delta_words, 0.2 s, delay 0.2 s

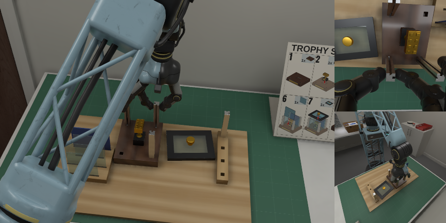R -5 827 885, -5 100 0, -99 -5 10, 13, tips 0 -20 175, 30 95 176, 0 17 178, -30 95 176. Camera 963, 2 70 72, 100 -3 0

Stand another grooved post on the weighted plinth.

R right 5 up 32 near 1 cw 2 open 16t500491500i500518490m500508499r500516491
